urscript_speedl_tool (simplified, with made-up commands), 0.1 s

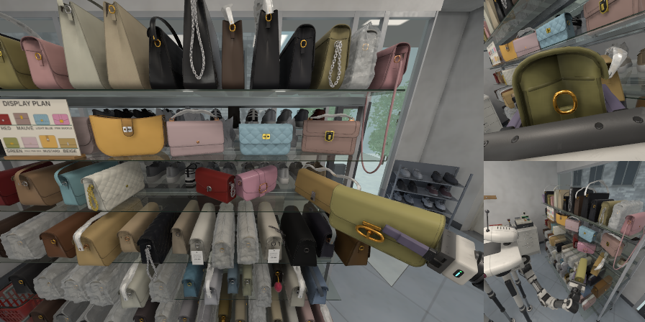R 387 273 345, -60 -17 78, 79 0 61, 75. Base. Head 0 17. Camera 1498, 0 29 96, 100 0 0

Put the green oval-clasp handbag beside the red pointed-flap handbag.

speedl(in_tool([0.000, 0.000, 0.000, 0.00, 0.00, 0.00]), a=5)
rq_move(103)
set_base([0.000, 0.051, 0.00])
set_head([0.00, 0.00])
